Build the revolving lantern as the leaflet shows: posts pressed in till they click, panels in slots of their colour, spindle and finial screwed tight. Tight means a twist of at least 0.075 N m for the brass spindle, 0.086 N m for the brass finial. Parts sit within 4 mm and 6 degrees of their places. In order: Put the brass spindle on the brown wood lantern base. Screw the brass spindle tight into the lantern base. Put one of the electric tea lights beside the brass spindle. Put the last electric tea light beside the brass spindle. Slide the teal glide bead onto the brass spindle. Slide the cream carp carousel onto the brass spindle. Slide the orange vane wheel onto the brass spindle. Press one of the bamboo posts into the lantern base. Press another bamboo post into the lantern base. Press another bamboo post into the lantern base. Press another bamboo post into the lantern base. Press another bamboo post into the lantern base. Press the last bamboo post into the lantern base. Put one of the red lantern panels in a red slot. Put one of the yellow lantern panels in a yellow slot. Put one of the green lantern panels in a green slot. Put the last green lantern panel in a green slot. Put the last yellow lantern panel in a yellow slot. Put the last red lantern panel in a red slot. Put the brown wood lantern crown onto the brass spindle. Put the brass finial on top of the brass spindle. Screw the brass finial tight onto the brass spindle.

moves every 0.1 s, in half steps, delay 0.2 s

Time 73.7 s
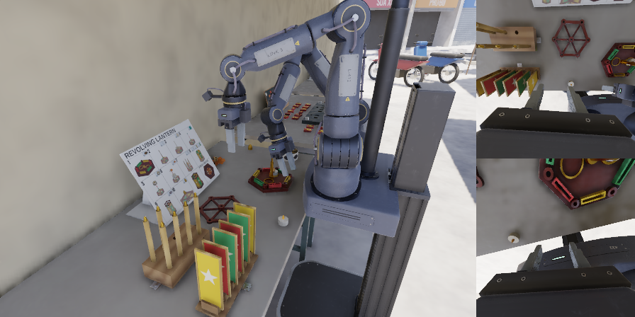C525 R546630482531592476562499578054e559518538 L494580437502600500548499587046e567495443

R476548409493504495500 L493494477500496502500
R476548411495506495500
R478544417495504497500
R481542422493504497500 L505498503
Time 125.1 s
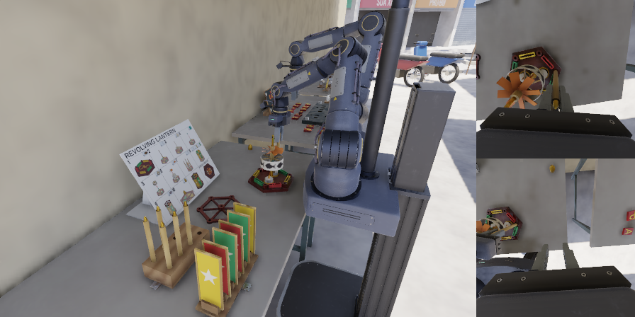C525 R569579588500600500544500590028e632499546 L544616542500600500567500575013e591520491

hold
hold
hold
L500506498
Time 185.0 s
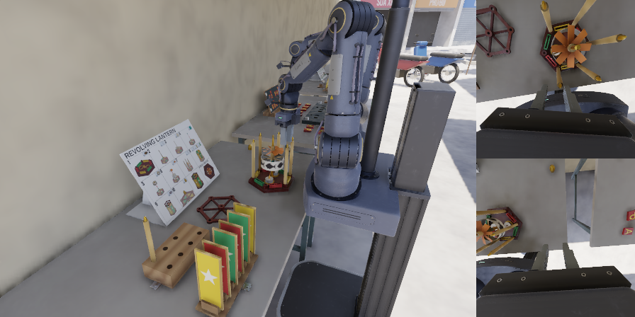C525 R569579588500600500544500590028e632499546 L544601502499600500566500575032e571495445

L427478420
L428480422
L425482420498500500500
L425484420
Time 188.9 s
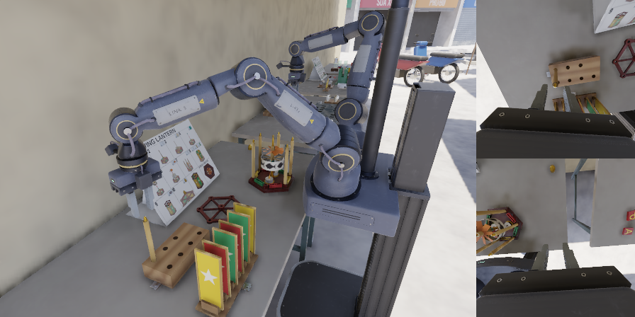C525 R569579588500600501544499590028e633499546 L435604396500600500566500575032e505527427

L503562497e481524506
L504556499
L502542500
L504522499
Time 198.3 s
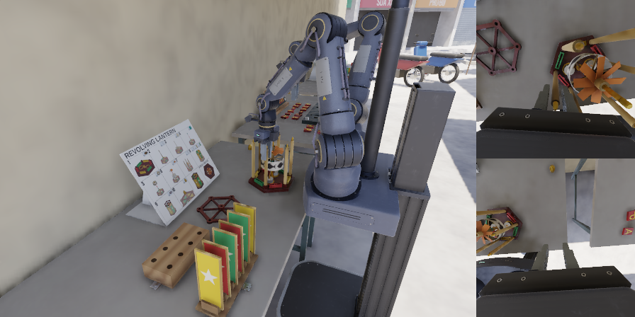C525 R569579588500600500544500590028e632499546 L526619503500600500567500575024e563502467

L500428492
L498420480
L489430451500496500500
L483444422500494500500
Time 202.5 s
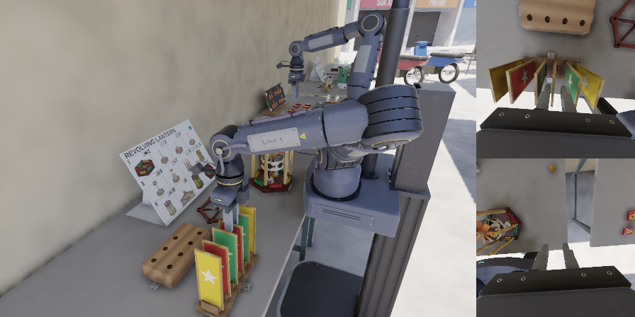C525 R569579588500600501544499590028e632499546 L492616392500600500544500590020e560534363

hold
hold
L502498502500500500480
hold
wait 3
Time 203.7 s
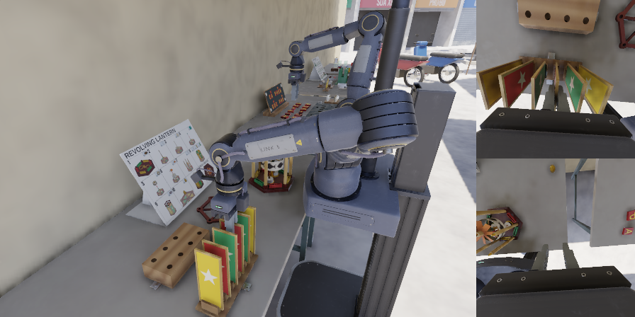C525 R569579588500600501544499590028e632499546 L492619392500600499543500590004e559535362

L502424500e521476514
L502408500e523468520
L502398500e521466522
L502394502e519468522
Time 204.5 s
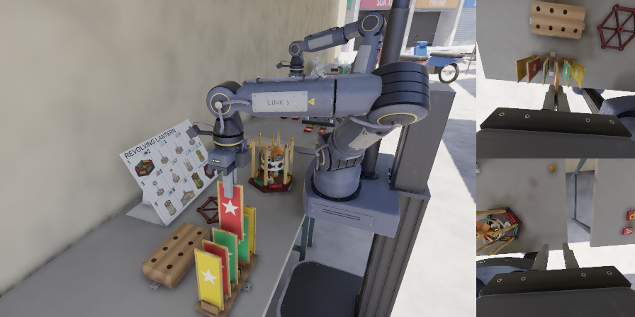C525 R569579588500600501544499590028e632499546 L492584392500600500543501590004e567523370

L521436577500494500500e496470529
L523452593502492498500e492472530
L525462597502492498500e488474529
L526464601502492500500e488476529
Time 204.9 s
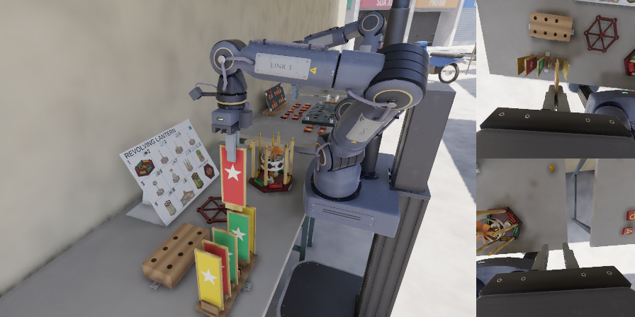C525 R569579588500600501544499590028e632499546 L495567405499600499540501592004e567517376

L528468598502490500500e486476532
L528470600500490500500e484474538
L531474602500492500500e484472540
L530478600502492500500e485472542
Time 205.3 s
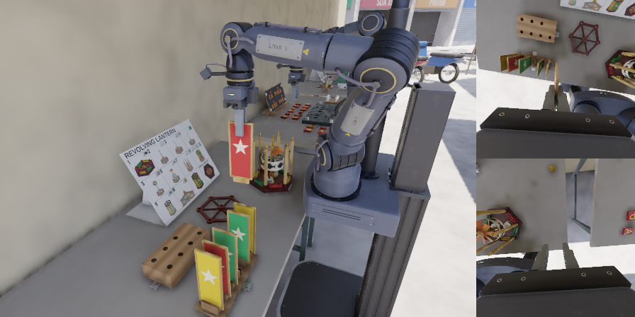C525 R569579588500600501544499590028e633499546 L501560427500600500533500594004e564511384

L531480602502490500500e484470549
L532482599502490500500
L534486601502490500500
L535490603502490500500
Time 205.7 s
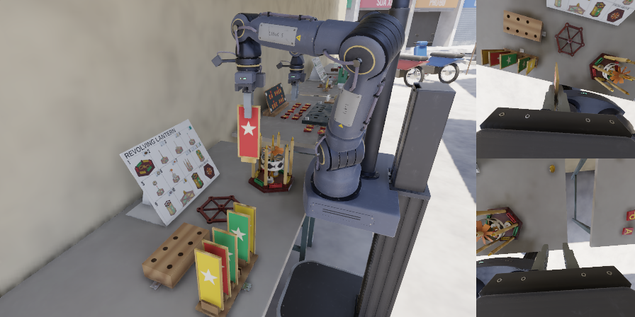C525 R569579588500600501544499590028e632499546 L507555449500600499527501596004e560505394

L537494602500490500500
L537494602500490500500
L534496601502490502500
L534498601502490502500
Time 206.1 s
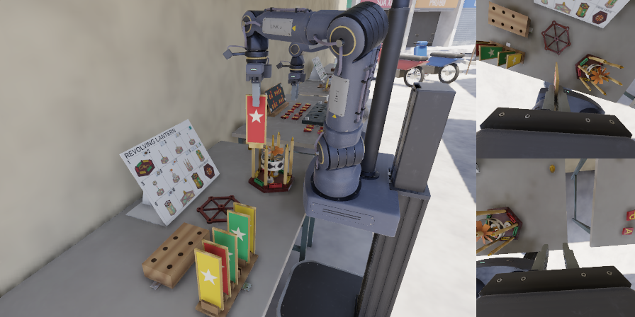C525 R569579588500600501544499590028e632499546 L515554471500600499520501598004e558499409

L534500599502488500500
L534504601502488500500
L532512599502488500500e509494588
L531516602502488500500
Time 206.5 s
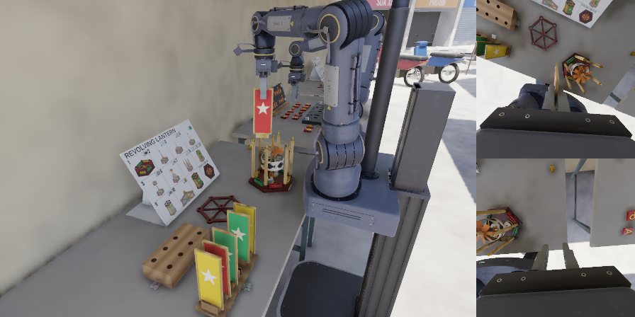C525 R569579588500600501544499590028e632499546 L521553491500600499512501599004e558496422

L528520600502488500500
L526524599502486502500
L525530597500486502500
L526536591500488500500
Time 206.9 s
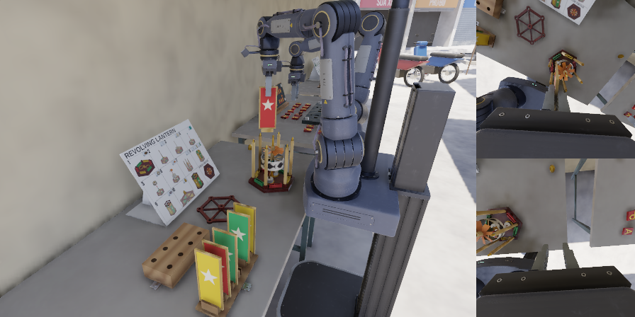C525 R569579588500600501544499590028e633499546 L529558516501600500502500600004e561496447

L521554577502490500500
L516576562502492500500
L507590533502494502500
L502600508
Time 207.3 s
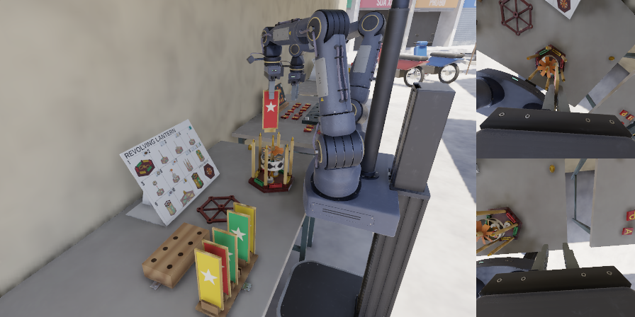C525 R569579588500600500544500590028e633499546 L534568535500600499493501600004e562501464

L501604496502500500500
L499606496e499516533
L500600498
L502590498
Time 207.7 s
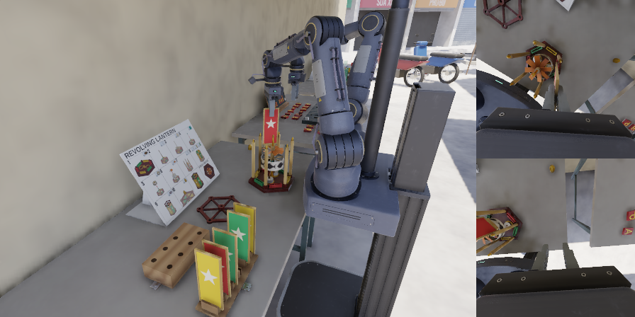C525 R569579588500600500544500590028e633499546 L534587538500600500491500600004e561503469

L501570496
L499548494
L501524496
hold
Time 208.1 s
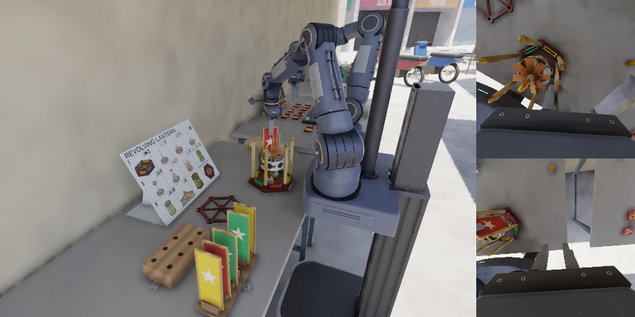C525 R569579588500600500544500590028e633499546 L534608538500600500491500600004e560508478

hold
hold
hold
L500498498
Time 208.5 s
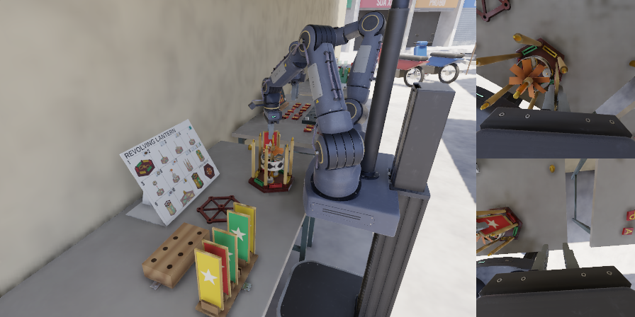C525 R569579588500600500544500590028e633499546 L534610538500600500491500600004e560508478

L499498496
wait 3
L499508506
L497516515
L499512513
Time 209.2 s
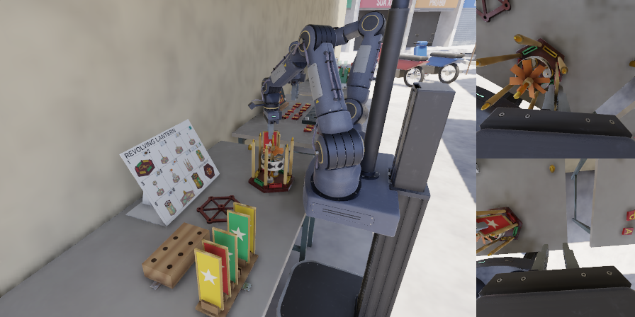C525 R569579588500600500544500590028e633499546 L534611539500600500491500600004e560509479

hold
hold
hold
hold
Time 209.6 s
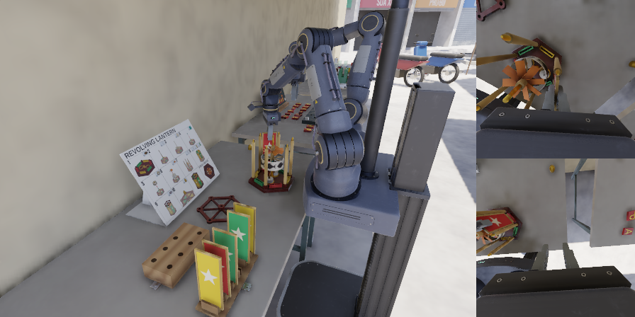C525 R569579588500600500544500590028e633499546 L534613541500600500491500600004e559510481

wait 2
L502500498
L502504498
L500508498
L500510498
L502510498
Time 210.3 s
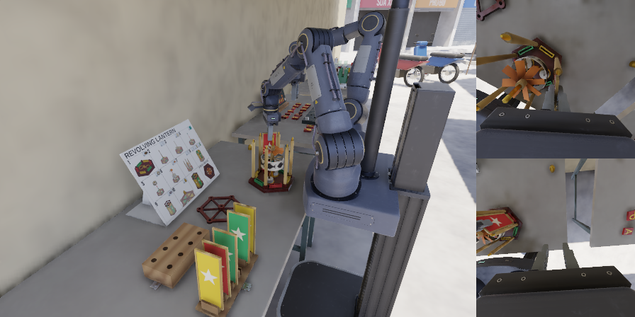C525 R569579588500600500544500590028e633499546 L534614541500600500491500600004e559511481

L501510496
L502510498
L500510498
L500508498500498500500
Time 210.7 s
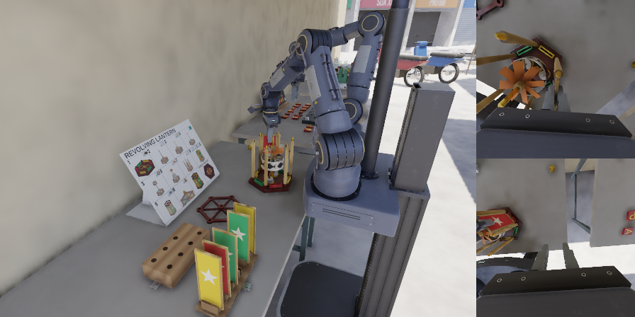C525 R569579588500600500544500590028e633499546 L534616541500600500491500600004e559511482

L502502498500494500500
L502498498500500500500
hold
hold
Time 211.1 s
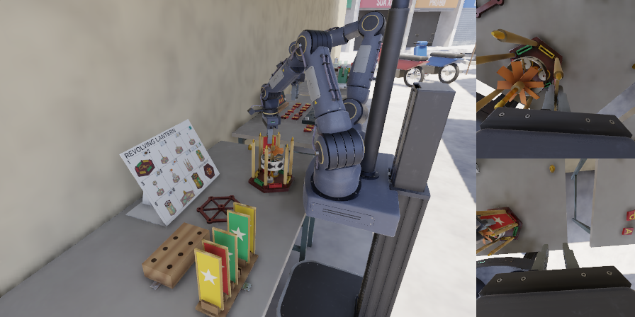C525 R569579588500600500544500590028e633499546 L534617541501600500490500600004e559512483

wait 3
L501500496500498502500
L501500496502494502500
hold
hold
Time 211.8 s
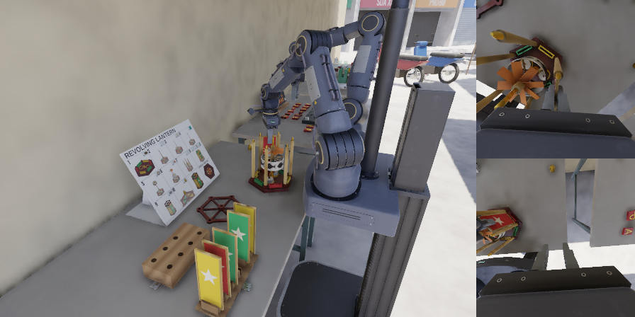C525 R569579588500600500544500590028e633499546 L534617541500600500490500599004e559511483

hold
L502500498
L502500498500498500515
hold
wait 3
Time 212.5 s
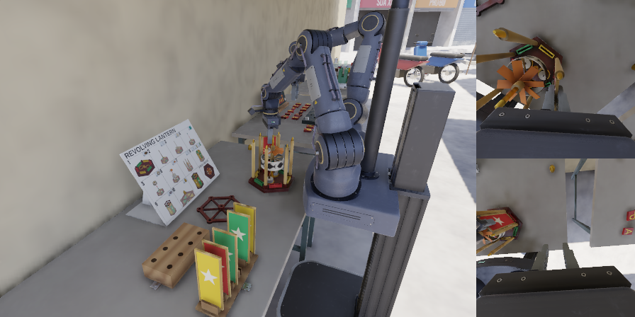C525 R569579588500600500544500590028e633499546 L534617541500600500488500599004e559511483

hold
hold
hold
hold
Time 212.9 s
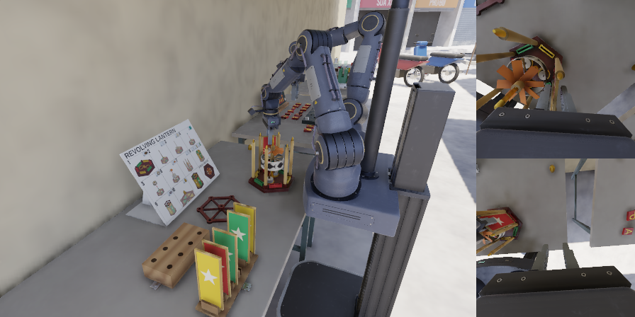C525 R569579588500600500544500590028e633499546 L534617541500600500488500599019e559512483

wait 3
L501476496
L503452495
L503428495
L500416490
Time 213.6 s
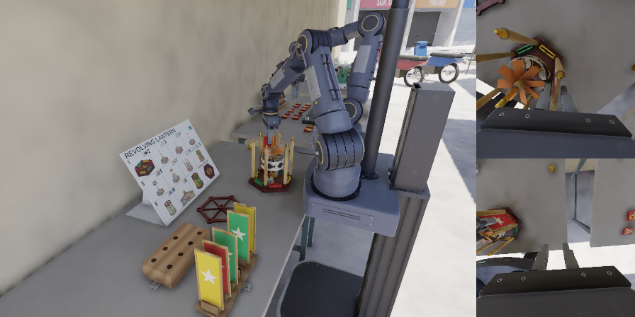C525 R569579588500600500544500590028e633499546 L534614540500600501488499599019e560510480

L493418469500504500500
L485432442500506500500
L478460419500508500500
L475486405498508500500
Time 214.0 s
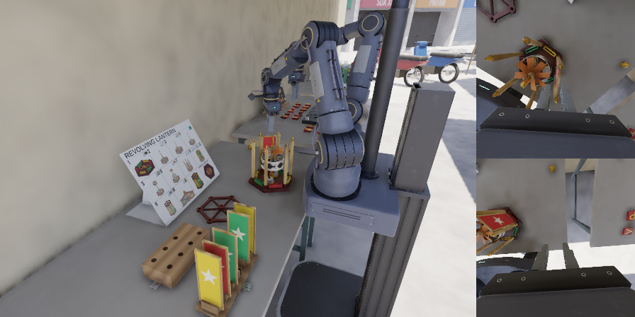C525 R569579588500600500544500590028e633499546 L533597536500600501490499599019e560503469

L472498400498508500500
L471500396500510500500
L473500395500510500500
L473502397498510500500
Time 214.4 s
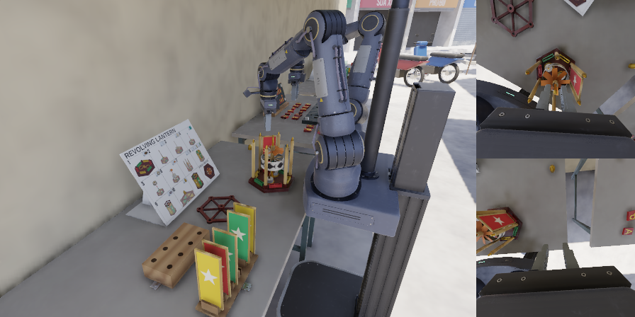C525 R569579588500600500544500590028e632499546 L527594516500600501496499600019e558498452

L473504395498512500500
L475506395498514500500
L475508397500516500500
L475510397500518500500
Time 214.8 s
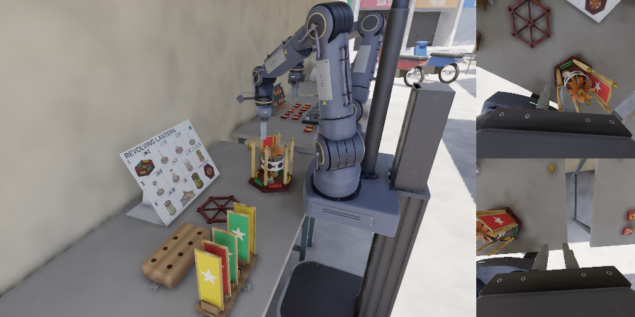C525 R569579588500600500544500590028e632499546 L521595494500600501505499600019e556496434

L475514397498520500500
L476516401498520500500
L476514399498518500500
L478514398498516502500
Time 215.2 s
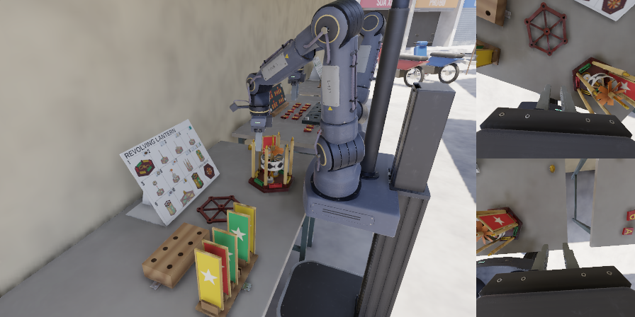C525 R569579588500600500544500590028e632499546 L515598472500600501519499598019e556497418

L480514398498514502500
L480514398498512500500
L477514396498510500500
L478514398498510500500
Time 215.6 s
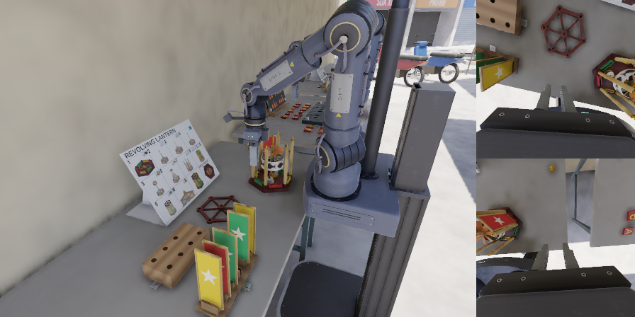C525 R569579588500600500544500590028e632499546 L510601450500600501530500595019e560500405

L480514400498510500500e516510472
L480514398498510500500
L479512404500510500500
L481510414498508500500
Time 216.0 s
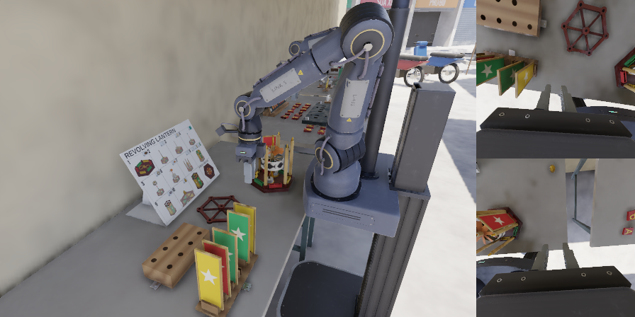C525 R569579588500600500544500590028e632499546 L505604431500600500537500593019e563502400

L485508432498506502500
L490506453498504502500
L494502473498502500500
hold
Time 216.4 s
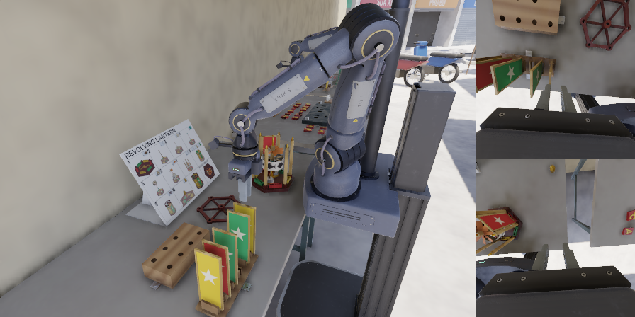C525 R569579588500600501544500590028e633499546 L501607411500600501543500590019e563501401

hold
hold
hold
hold
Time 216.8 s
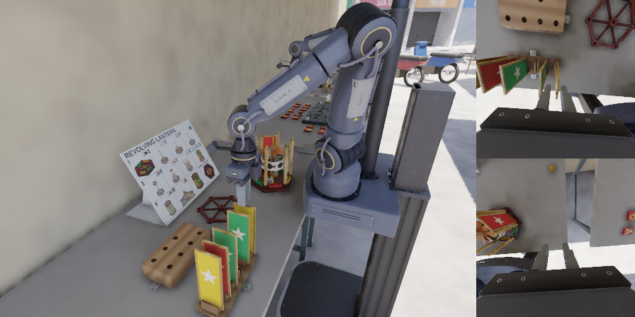C525 R569579588500600501544499590028e633499546 L500607409500600500543500590019e562501402

L500500502
L501500504
hold
hold
hold
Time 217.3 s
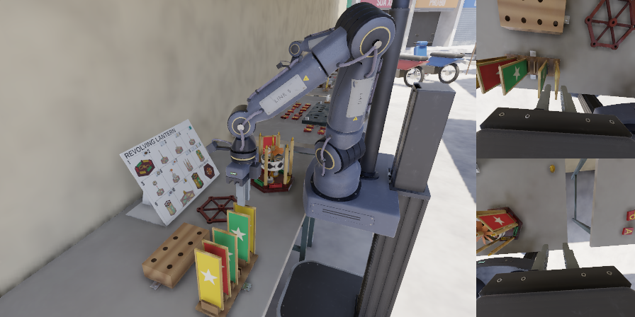C525 R569579588500600501544499590028e633499546 L500607410500600500543500590019e562501402

L502514500
L502528500
L502538500
L502542498e445490576
L502538498e448496563
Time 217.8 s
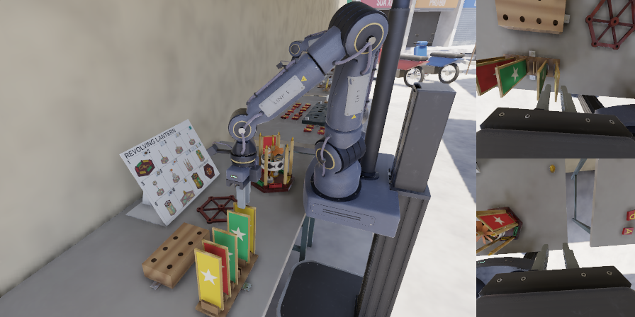C525 R569579588500600501544499590028e633499546 L500611410500600500543500590019e556499411

L502528498e461502537
L503514497
hold
L502500500
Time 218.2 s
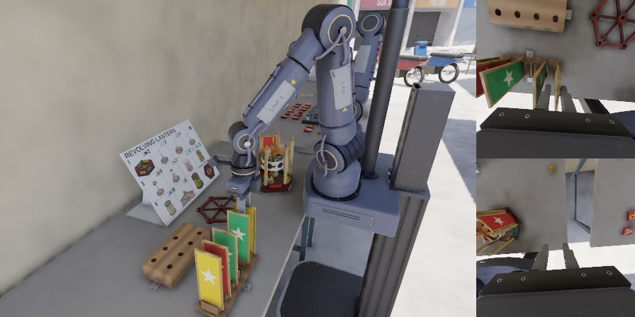C525 R569579588500600501544499590028e632499546 L500619410500600500543500590019e548499420

hold
hold
L502498500500502500481
hold
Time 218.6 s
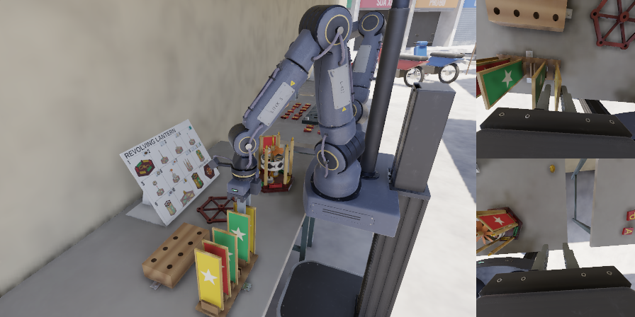C525 R569579588500600501544499590028e632499546 L500619410500600500543500590019e548499420

hold
hold
hold
hold
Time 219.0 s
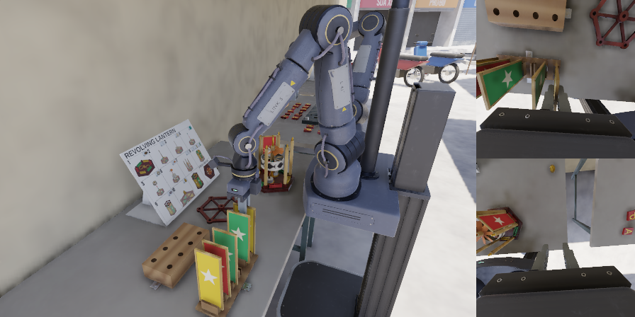C525 R569579588500600501544499590028e632499546 L501619410500600500544500590005e548499420

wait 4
L502498498
hold
hold
hold
L502476500
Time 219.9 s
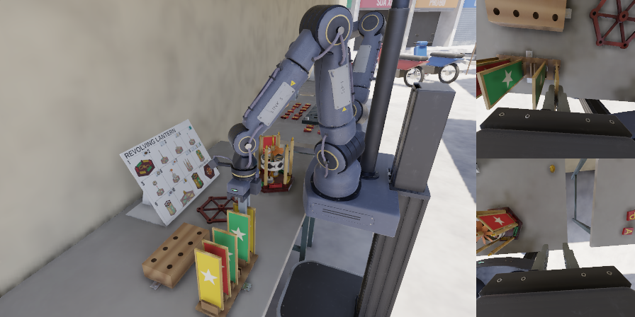C525 R569579588500600501544499590028e632499546 L501619409500600500544500590004e548499420

L501452504
L495446524500508500500
L486452550500520500500
L476460579500530500500
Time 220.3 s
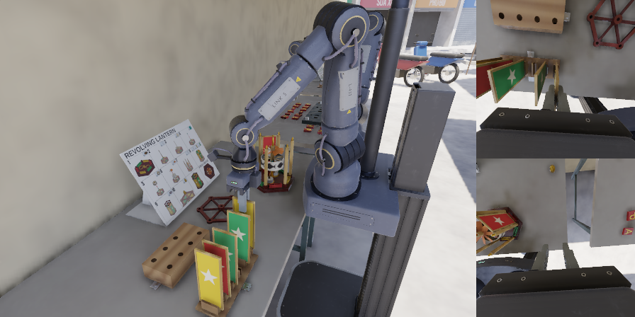C525 R569579588500600501544499590028e632499546 L500611412500600500546500589004e557499410

L472472596500534500500
L470476605500536500500
L472478605502538500500
L473478602502538500500
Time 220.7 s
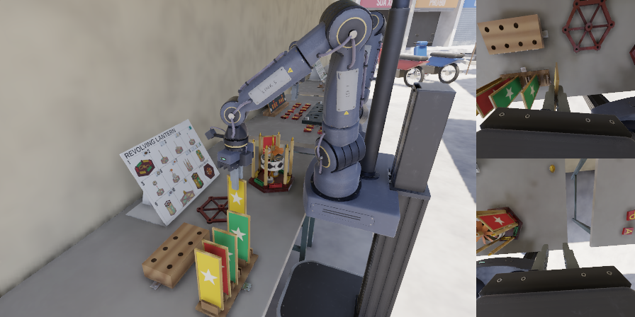C525 R569579588500600501544499590028e632499546 L494604431500600499567501575004e555498418

L473478602502536500500
L478480605502536500500e481502570
L482484606502536500500
L487484607500534502500
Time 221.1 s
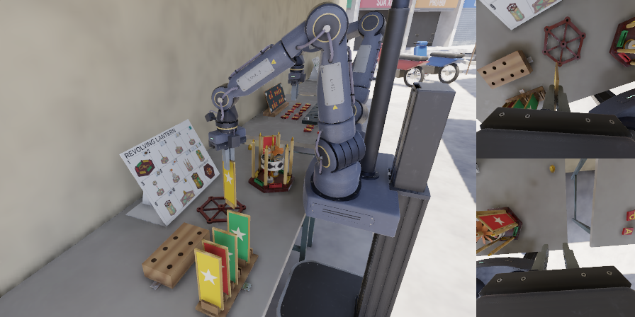C525 R569579588500600501544499590028e633499546 L488600454500600500585500553004e550497433

L488486605500532502500
L494488604502532500500
L500492604502534500500
L511496608502534500500
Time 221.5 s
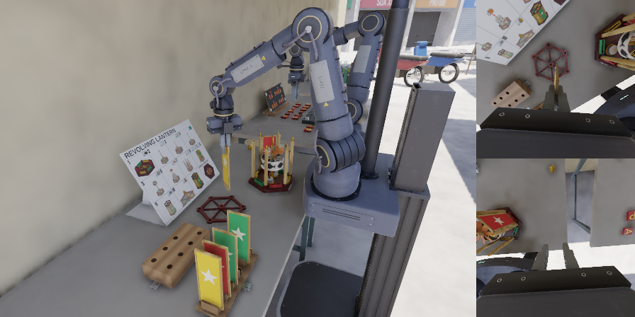C525 R569579588500600501544499590028e633499546 L486597477500600500595500530004e546499446

L525500605500534500500e500514555
L538504598500536502500e507512552
L550506596502538502500e510510545
L561510589502538500500
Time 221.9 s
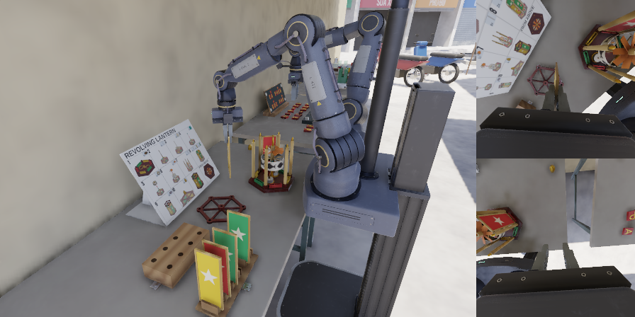C525 R569579588500600501544500590028e633499546 L491597501500600499600500504004e545502458

L566516584500538500500
L569516581500536500500
L571518579502534500500
L559526565502530500500
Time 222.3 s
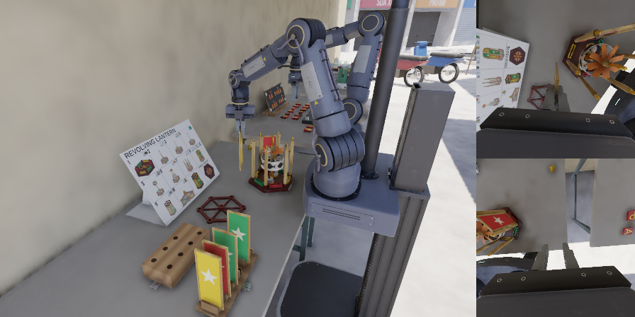C525 R569579588500600500544500590028e633499546 L504600520500600499597500476004e548505466

L546536549502524500500
L526540527502514500500e505516534
L513536512e502514526
L504520501500502500500
